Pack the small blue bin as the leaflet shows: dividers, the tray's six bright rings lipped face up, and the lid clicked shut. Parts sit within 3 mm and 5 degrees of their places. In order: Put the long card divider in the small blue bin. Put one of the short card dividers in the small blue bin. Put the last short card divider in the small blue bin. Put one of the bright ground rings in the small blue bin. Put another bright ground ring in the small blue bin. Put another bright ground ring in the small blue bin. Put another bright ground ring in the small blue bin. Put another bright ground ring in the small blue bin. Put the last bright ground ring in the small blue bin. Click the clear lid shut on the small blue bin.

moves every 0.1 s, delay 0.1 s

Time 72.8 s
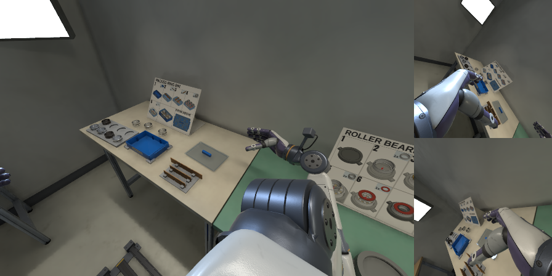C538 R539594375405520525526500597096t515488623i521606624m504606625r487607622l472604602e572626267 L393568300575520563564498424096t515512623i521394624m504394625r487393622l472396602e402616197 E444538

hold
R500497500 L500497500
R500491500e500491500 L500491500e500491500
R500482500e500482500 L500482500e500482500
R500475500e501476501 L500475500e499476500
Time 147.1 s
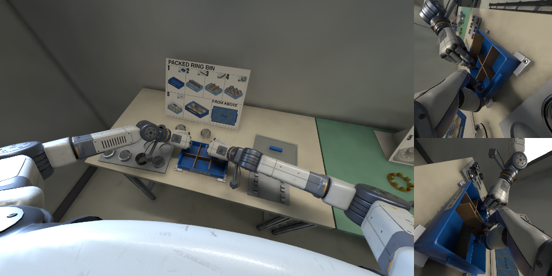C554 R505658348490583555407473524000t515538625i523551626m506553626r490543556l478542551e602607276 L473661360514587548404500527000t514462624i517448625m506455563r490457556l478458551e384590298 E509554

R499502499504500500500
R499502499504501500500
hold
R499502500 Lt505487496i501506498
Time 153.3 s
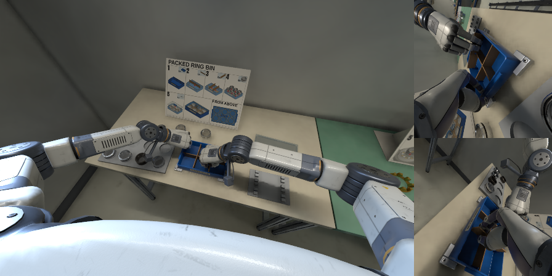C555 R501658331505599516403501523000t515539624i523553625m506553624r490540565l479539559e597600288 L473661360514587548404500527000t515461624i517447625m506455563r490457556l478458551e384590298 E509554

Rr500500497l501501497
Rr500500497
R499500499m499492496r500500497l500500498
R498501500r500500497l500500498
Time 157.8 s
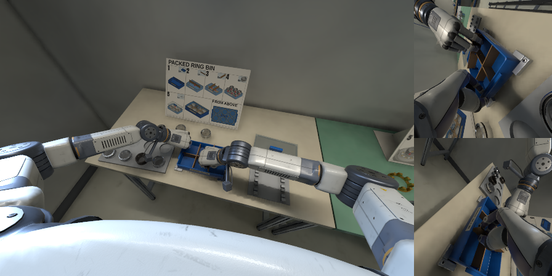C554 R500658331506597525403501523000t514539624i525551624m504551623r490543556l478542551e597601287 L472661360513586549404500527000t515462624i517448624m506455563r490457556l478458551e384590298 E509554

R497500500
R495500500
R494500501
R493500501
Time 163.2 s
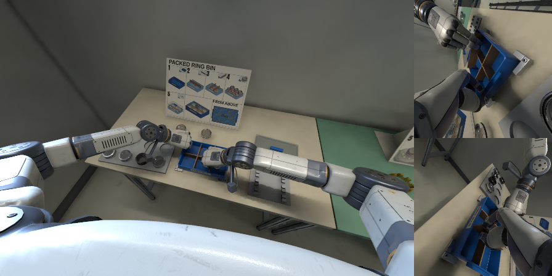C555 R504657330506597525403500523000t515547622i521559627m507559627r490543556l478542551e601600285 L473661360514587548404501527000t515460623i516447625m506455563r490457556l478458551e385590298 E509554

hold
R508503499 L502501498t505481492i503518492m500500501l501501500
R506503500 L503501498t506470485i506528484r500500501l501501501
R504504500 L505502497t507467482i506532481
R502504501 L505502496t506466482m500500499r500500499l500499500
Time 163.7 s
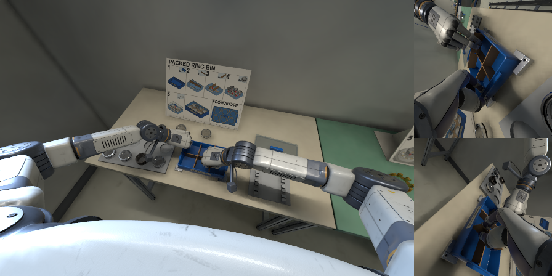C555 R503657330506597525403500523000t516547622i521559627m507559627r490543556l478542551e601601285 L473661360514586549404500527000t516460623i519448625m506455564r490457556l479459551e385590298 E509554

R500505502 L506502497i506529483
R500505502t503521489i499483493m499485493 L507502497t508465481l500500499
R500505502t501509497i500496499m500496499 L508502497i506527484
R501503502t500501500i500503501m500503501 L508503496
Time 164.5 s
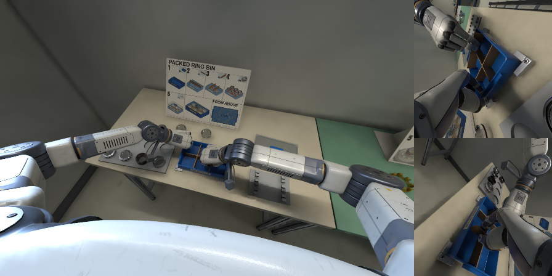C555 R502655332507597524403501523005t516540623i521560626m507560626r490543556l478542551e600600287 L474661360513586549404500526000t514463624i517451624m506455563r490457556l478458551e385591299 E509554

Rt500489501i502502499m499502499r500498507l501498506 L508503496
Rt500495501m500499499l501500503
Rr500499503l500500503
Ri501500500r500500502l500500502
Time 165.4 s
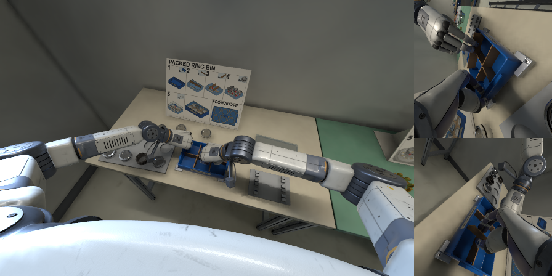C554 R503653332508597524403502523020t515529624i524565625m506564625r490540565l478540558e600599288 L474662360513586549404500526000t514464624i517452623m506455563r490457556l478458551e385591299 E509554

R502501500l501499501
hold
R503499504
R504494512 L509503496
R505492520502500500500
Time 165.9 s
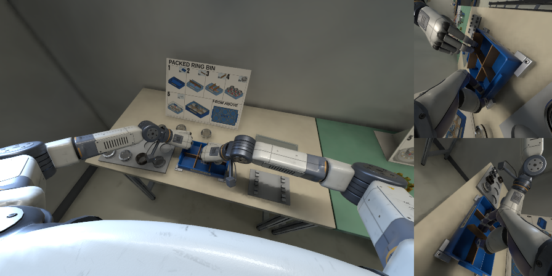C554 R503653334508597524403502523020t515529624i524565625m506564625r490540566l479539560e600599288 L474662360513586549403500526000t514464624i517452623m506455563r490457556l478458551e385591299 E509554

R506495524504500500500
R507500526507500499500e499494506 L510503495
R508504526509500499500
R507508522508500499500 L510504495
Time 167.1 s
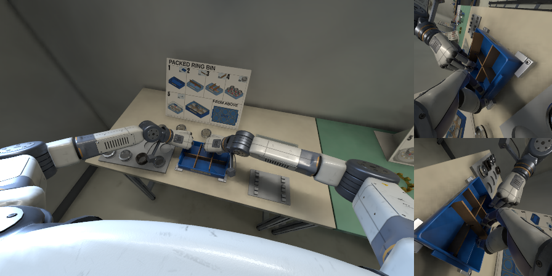C554 R506659350509592537403500523020t515530624i524565625m506564625r490540566l479539560e598599290 L475662360513586549403500526000t514465625i518454623m506455563r490457556l478458551e386591299 E509554

hold
Rt500504500i500495500m500495500
Rt500504500i500495500m500495500
Rt500504500i500495500m500495500
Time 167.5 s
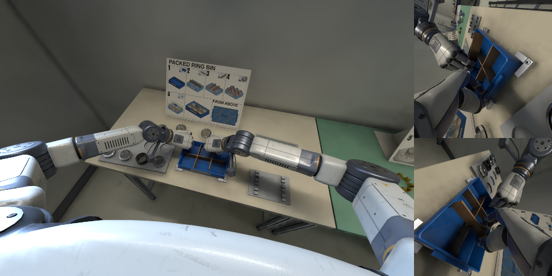C554 R507659350509592537403500523010t515534624i524559625m506559625r490540566l479539560e598599290 L475662360513586549403500526000t514465625i518454623m506455563r490457556l478458551e386591299 E509554

Rt500504500i500495500m500495500
Rt500504500i500494500m500495500
Rt500504500i500495500m500499500
Rt500504500i500499499
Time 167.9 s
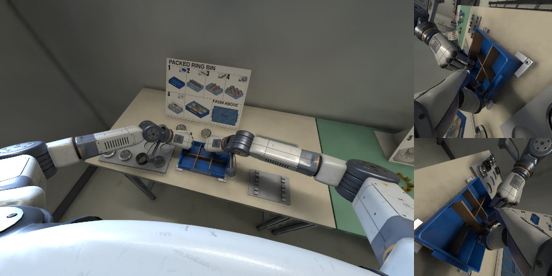C554 R506659350509592537403500523001t515538624i524554626m506554626r490540566l479539560e598599290 L475662360513586549403500526000t514465624i518454623m506455563r490457556l478458551e386591299 E509554

Rt501511496i498493497m499494497r500500499l500500499
Rt503523489i496487494m499487493r500500497l500500497
Rt505534481i495481491m498481489l501500497
Rt504532482m498482490r500500497
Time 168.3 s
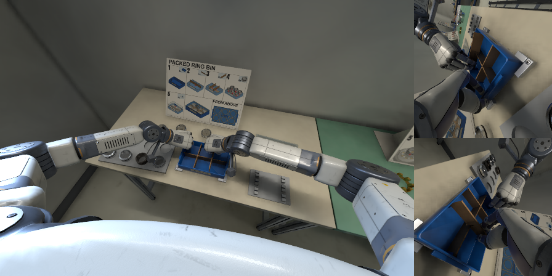C554 R507659350509592537403500523000t515540624i523553626m507553625r490540564l479539558e598599290 L475661360513586549403500526000t514465625i518454623m506455563r490457556l478458551e386591299 E509554

Ri496481491r500500497l501501497
R502498500
R502497500501500500500r500500497l500500498
R502496500r500500497l500500498
R502494500502500500500
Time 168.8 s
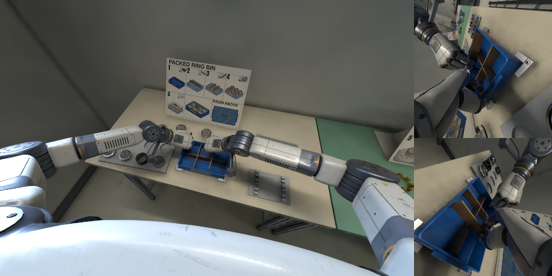C555 R506659349509592537403500523000t515541623i522552625m507553625r490540561l479540555e598599290 L475661360513586549403500526000t514465625i518454623m506455563r490457556l478458551e386591299 E509554

R502493500
R502492500r500501498l500501498
hold
R502491500
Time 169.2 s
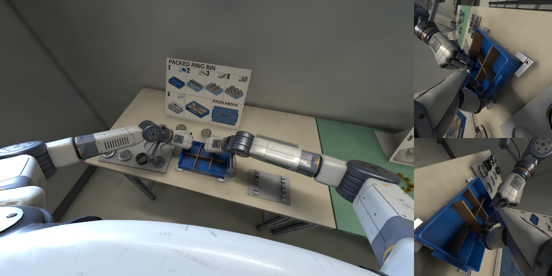C555 R507658349510592538403500523000t515541623i522553626m507553626r490540558l479540553e598599289 L475661360513586549403500526000t514465625i518454623m506455563r490457556l478458551e386591299 E509554

R502492500502500500500m498482489r499501499l500501499
hold
hold
R505494499t504532483r500502499
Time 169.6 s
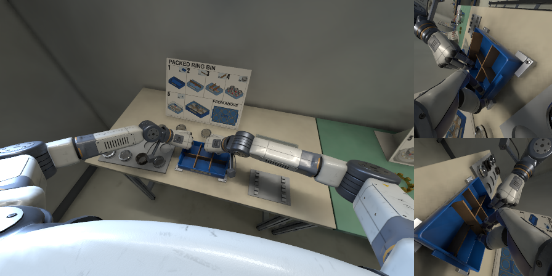C555 R506658349510591539403500523000t516541623i522553626m506553626r490541556l478541551e598599289 L475661360513586549403500526000t514466625i518454623m506455563r490457556l478458551e386591299 E509554

R506494499 L510505494
R508494499 L511506494
R509493498 L511507494
R510493498
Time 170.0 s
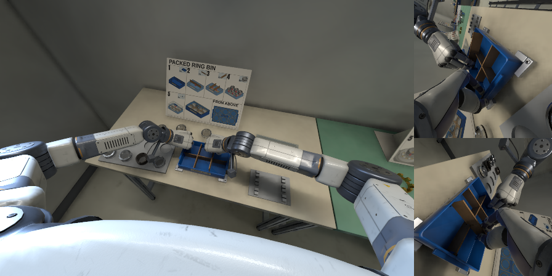C555 R507658349509591539403500523000t516542623i522554626m506554626r490543556l478542551e599599289 L476662360513586549403500526000t514466624i518454623m506455563r490457556l478458551e386591299 E509554

R511493498 L511508494
R511492498500501500500
R512492498
R512492498
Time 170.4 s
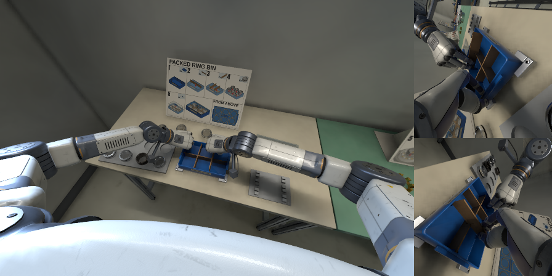C555 R508657349509591540403500523000t516546622i523558627m506558628r490543556l478542551e600598288 L476662360513586549403500526000t513466624i518454623m506455563r490457556l478458551e387591299 E509554

R512491498
hold
R511491499
hold
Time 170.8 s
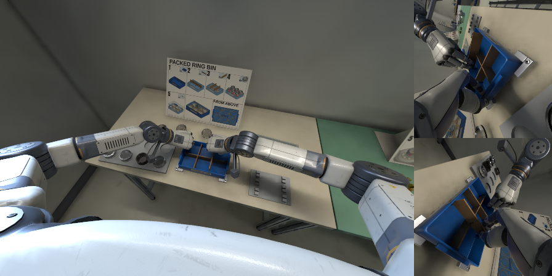C555 R509657348509592539403500523000t516549621i523560628m506561629r490543556l478542551e601598288 L476662359513586549403500526000t513466624i518454623m506455563r490457556l478458551e387591298 E509554

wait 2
R511492499
R511491499 L512508494
R511490499
R511490499 L513508494
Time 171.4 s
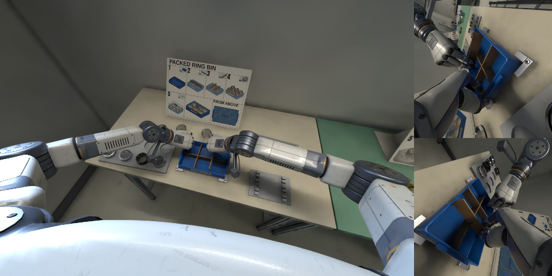C555 R509656348509592539403500523000t517550621i523561628m506562630r490543556l478542551e602597288 L476662359513586549403500526000t513466624i518454623m506455563r490457556l478458551e387591298 E509554

R511490499
R511490499
hold
hold
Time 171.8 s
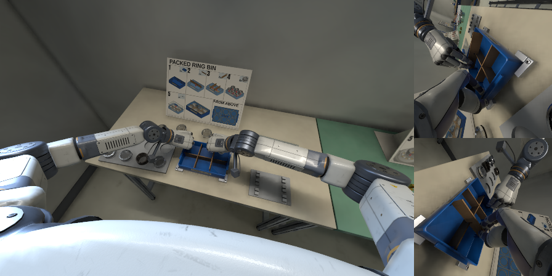C555 R510655348509592539403500523000t517550621i524561628m506562630r490543556l478542551e602597288 L476662360513586549403500526000t513466625i518455622m506455563r490457556l478458551e387591299 E509554

hold
hold
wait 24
R509497499
R506500500
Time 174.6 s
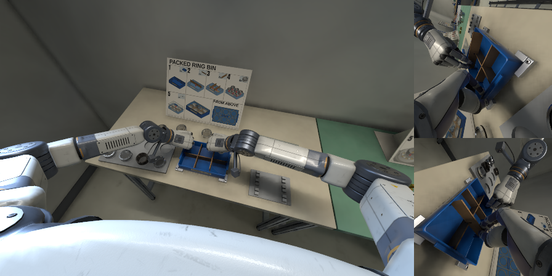C555 R509655348509592539403500523000t517550621i524561628m506562630r490543556l478542551e602597288 L476662360513586549403500526000t513466625i518455622m506455563r490457556l478458551e387591299 E509554

R503503501
R501506502 L512507494
R500508502 L510506495
R499510502t502519490i497482493m499482491 L508505496
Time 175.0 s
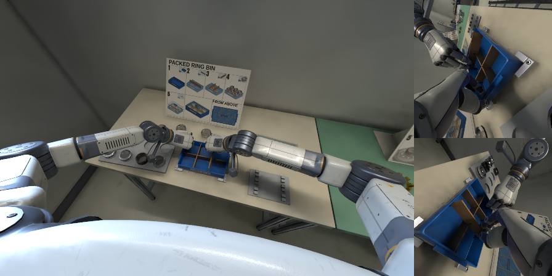C554 R507656350509591540403499523000t516547621i523558627m506558628r490543556l478542551e599598290 L475662361513586549403499526000t513467625i518456622m506455563r490457556l478458551e386591300 E509554

R500510502t501508497i500495499m500495498 L507504496
R500506502t501501500i500504501m500503501 L505503497
R500497500t501500499i500506501m501506501 L503502498
R500486497499500500500t500499499i500508500m500508501 L502501498
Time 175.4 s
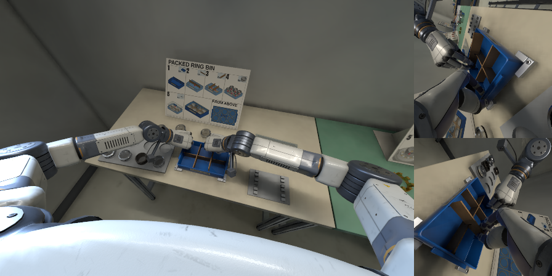C554 R506656350509591540403500523001t517543623i523558627m506558628r490543556l478542551e598599290 L475662360513586549404500526000t513467625i518455622m506455563r490457556l478458551e385591299 E509554

R500479492499499502500t498491500i500511500m500508498r500498504l500499504 L502500498
R502480487498499505500t498494502i501495499m501490497r500497510l501497509
R505488482497498510500t499498501i500489497m500489496l501498508
R507495478495497515500t501514496i499482495m500485494r500500504l501499503
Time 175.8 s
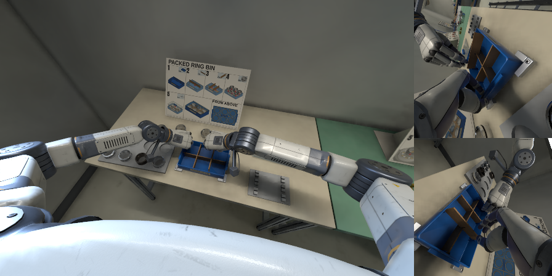C555 R506648347504592539403495522010t515535624i524563627m507559627r490540562l479539557e601596289 L474661360513587548404500526000t513465624i518454623m506455563r490457556l478458551e385591299 E509554

R508500476495496518500t500504500i500491499m500494499r500500502l500500501
R508500475495496519500i501497501r500500501l500500501
R507500474495495519500t499498502
R507499476495495518500t500502501 Li506526482
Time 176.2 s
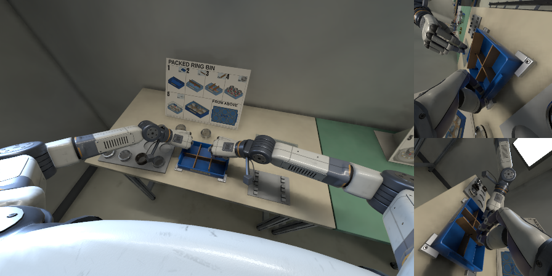C555 R508648336479592532406472518000t515540624i524551626m506551625r490540566l479539559e610595280 L474662360513587548404500526000t513465624i518454623m506455563r490457556l478458551e385591299 E509554

R506501481496497516500t500504500
R506504486497499513500t501513495i498493497m499494497r500500499l500500499
R504507489497499510500t502523490i496488495m499489494r500500497l501500497
R501511491498498507500t504531483i495484492m498485491
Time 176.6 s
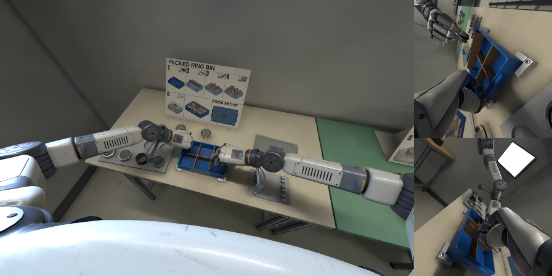C555 R509648329460587527412455516000t515543624i524550625m506550625r490540565l479539559e617590276 L474662360513587548404500526000t513465624i518453623m506455563r490457556l478458551e385591299 E509554

R499517495t504532481i495483491m497485490r500500497l501501497
R498520498500499502500t503527486i496485493m497488493r500500497l500500497
R498519500t504530483i495483492m497486491r500500497l500500498e491515494 Lt505463482i506527482
R499512500m498486491r500500497l500500498e495507498
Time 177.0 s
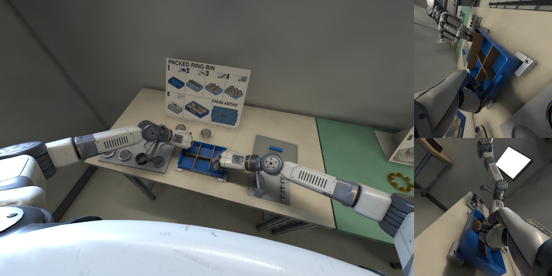C555 R508655327455586525415450515000t515546623i524550625m506548624r490540561l479539555e615600268 L474662360513587548404500526000t513465624i518453623m506455563r490457556l478458551e385591299 E509554

R500505500r500501497l500501498e498502500
Rl500501498e500501500
Ri495482491r500501498l500501498
Rr500501498
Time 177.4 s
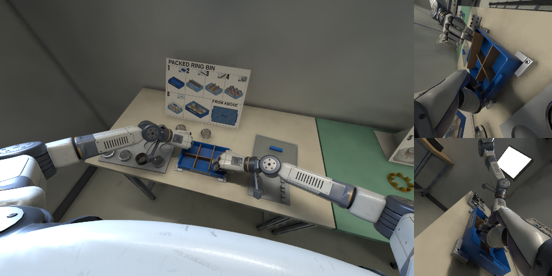C555 R508657328454586525415450515000t516546622i523550626m506547624r490541558l479540553e613602268 L474662360513587548404500526000t513465624i518454623m506455563r490457556l478458551e385591299 E509554

R501500500l500501499
Ri494484491r499501499l500501499
Ri494485492r499501499
Ri494485492r500502499
hold
Rr500501500
hold
hold
R499500499
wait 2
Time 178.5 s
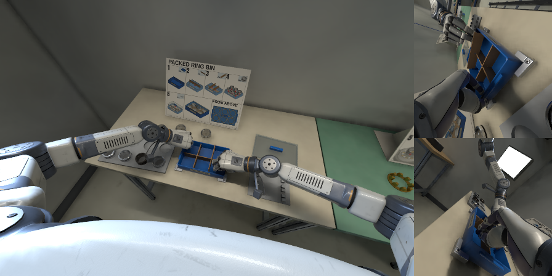C555 R508657327455586525415450515000t516547622i525549625m506548624r490543556l478542551e613602268 L474661360513587548404500526000t513465624i518453623m506455563r490457556l478458551e385591299 E509554

R501499500
hold
hold
R500500500
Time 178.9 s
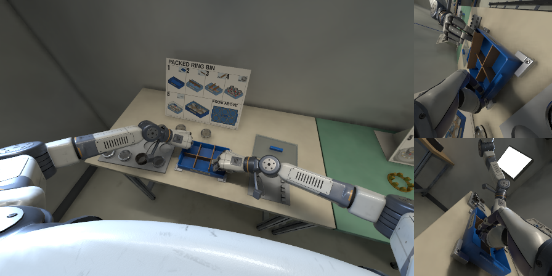C555 R508657327455586525415450515000t516547622i525549625m506548624r490543556l478542551e613602268 L474661360513587548404500526000t513465624i518453623m506455563r490457556l478458551e385591299 E509554

R497500501
R495500501 Lt505463483i506528481
R495500502
R496500501
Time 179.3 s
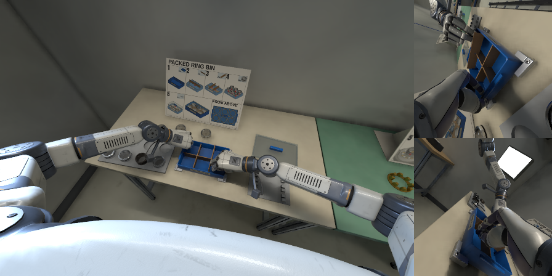C555 R506657328454586525415450515000t516547622i525549625m506548624r490543556l478542551e613602269 L474661360513587548404500526000t513465624i518454623m506455563r490457556l478458551e385591299 E509554

R496501501
R495502501
R494502501
R492503502
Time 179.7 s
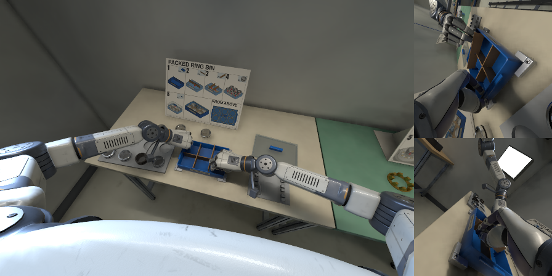C554 R505657328454585525415450515000t516546622i525549625m506547624r490543556l478542551e611603271 L474661360513587548404500526000t513465625i518454623m506455563r490457556l478458551e385591299 E509554

R491504502
R490505502t503521490i495489495m499492495
R489505502t502520490i496489495r500500501l501500501
R488505502t502518492i497490496m499494496r500499501
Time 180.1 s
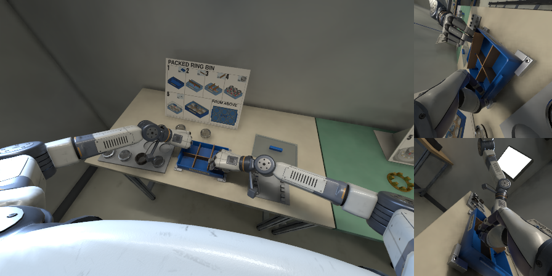C554 R503657329454585526415449515000t515545623i523550625m506545624r490543556l478542551e610603271 L473661361513586549404499526000t513466625i518454623m506455563r490457556l478458551e384591299 E509554

R487506503t502516493i498490496m500497496r500499502l501499502
R486506504
R487506504t504528484i495487493m500497497
R484507503t504526486i496487494m500498498r500500499l500500499
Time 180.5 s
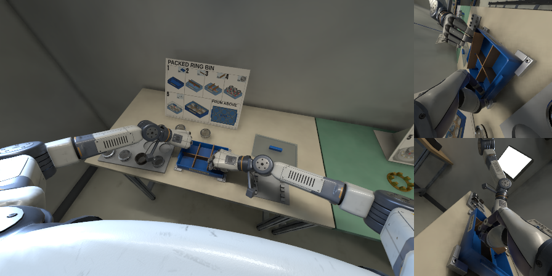C554 R502658329454585526415449515000t515546623i523547624m505538619r490542558l479541553e609604272 L473661361513586549404499526000t513466625i518455622m506455563r490457556l478458551e384591299 E509554

R499501501500500499500t505527485i496489494r500501499l500501499 L498501501
R501501500t505525487i496489495m500500501
Rt505521489i498489494m500501501
Rt505521489i497488494m500498500
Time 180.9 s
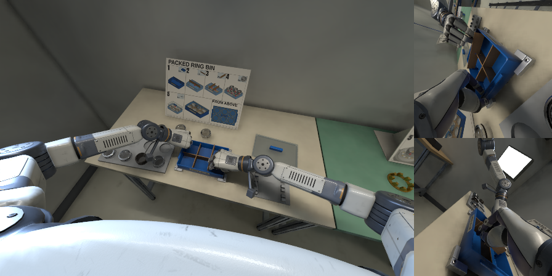C554 R503657329454585526415450516000t514549622i523546624m505537618r490543557l478542552e610604271 L473661360514587548404500527000t513464625i518453623m506455563r490457556l478458551e385591299 E509554

R498502500t503516492i495490496m500500501
Rt502511495i497492497m500502502r500499501l500499501
R498501500t503505498i501493497m500505503
R503495499t503500500i502496499m501508505r500499502l500499502
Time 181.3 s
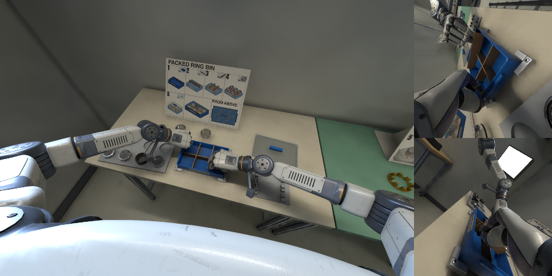C554 R503658329454585526415450515000t514549621i522547625m505537619r490542558l478541553e610604272 L473661361513587548404500527000t513464625i518453623m506455563r490457556l478458551e384591299 E509554

R507487499t501499501i499498499 L500502500
R508477504499500499500t501495501i500502500m501511505r500499503 L499503500
R505473511500500498500t500487502i500507500m501517505r500499505l500500503
R501480514501501495500t500481502i500516501m502521505r500500504l501499505 L499504501
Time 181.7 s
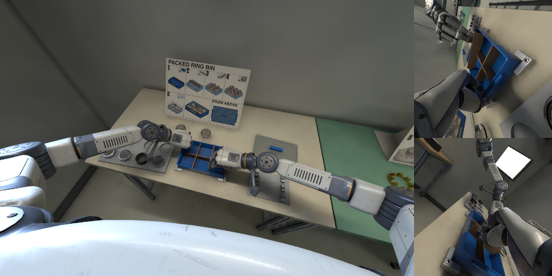C554 R505651330455586525415451516000t515549621i524548625m505539619r490541560l478540554e613599273 L473661361514587548404500527000t513464625i518453623m506455563r490457556l478458551e385591299 E509554

R498490513501501492500m501520506r500501503e499465532
R497495512502501490500r500500502e495476525 L499505500
R497498514503502487500t499492502m500510503
R496501517503503484500m500506501 L499506500
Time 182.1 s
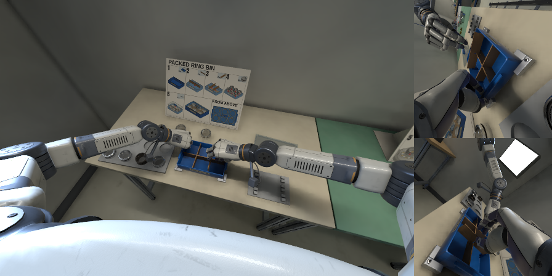C554 R505647335466590528410460515015t515531624i524563626m506559624r490541565l479539559e613587284 L473662361514586548404500527000t513464625i518453623m506455563r490457556l478458551e385591299 E509554

R496503519504505482500r500499501l500500501 L499507501500500501500
R496503520505505481500
R496503520505504482500 L499508501
R495504520504504482500 Lt505465483
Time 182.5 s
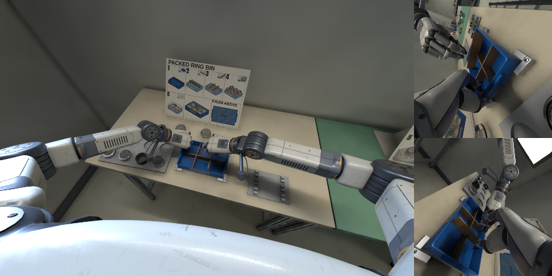C554 R504648343490593535403483519019t515530625i524564626m506564625r490540566l479539560e606593287 L473662361513586549404500527000t512464625i518453623m506455563r490457556l478458551e385591299 E509554

R496507517504504485500 L499509501
R497511513503503489500
R500516508501501494500 L499510501t508462481i506526483
R500518505
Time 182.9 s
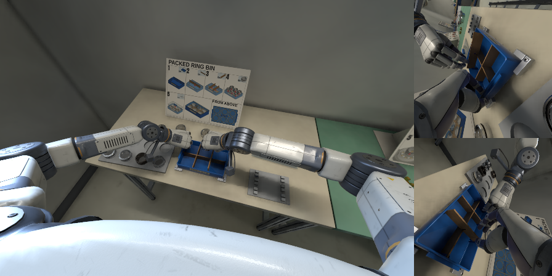C554 R504651349509592539403500523019t515530625i524564626m506564625r490540566l479539560e598594293 L473662361514586549404500527000t512464624i517453623m506455563r490457556l478458551e385591299 E509554

R501519503500500499500
R501518503
R500513502
hold
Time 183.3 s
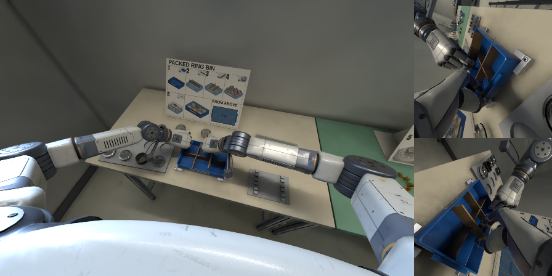C554 R504658350511591539403501523019t515530625i524564626m506564625r490540566l479539560e595597293 L473662361514586549404500526000t512463624i517452623m506455563r490457556l478458551e385591299 E509554

R500502502
Rt500505500i499495500m500497500
Rt500506500i500493500m500495500
Rt500506499
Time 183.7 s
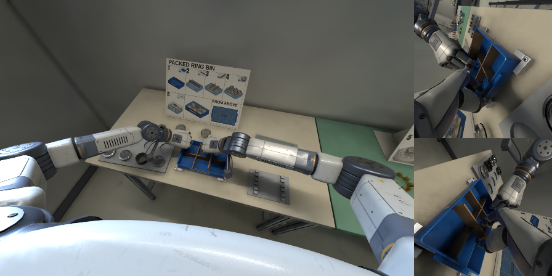C554 R504659350511591539403501523015t515532625i524561626m506563625r490540566l479539560e595598293 L473662361514586549404500526000t512463624i517452623m506455563r490457556l478458551e385591299 E509554

Rt500506499i500493499m500495500
Rt500501500i500493500m500495500
Rt500499500m500495500
Rm500495500
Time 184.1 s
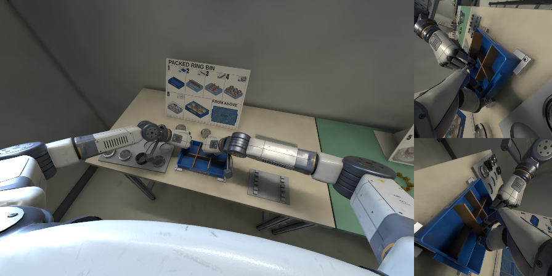C554 R504659350511591539403501523004t515535625i524553626m506556625r490540566l479539560e595598293 L473662361514586549404500526000t512463624i517452623m506455563r490457556l478458551e385591299 E509554

Ri499498499m500495500
Rt501511497i498494498m500496498r500500499l500500499
Rt502525490i496487494m499492494r500500497l500500497
Rt504535483i494481491m499487491
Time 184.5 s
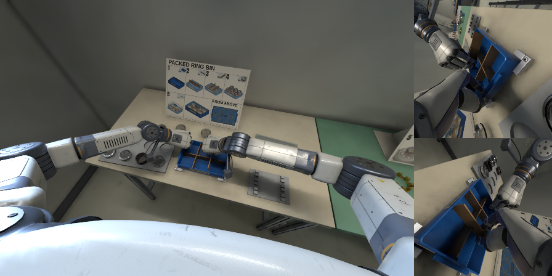C554 R504659350511591539403501523000t515536624i524550626m506551624r490540565l479539559e595598293 L473662361514586549404500526000t512463624i517452623m506455563r490457556l478458551e385591299 E509554

Rt504534483i494481491r500500497l501500497
Rr500500497l501501498
Rm501489493l501501498
Rr500500497l500500498
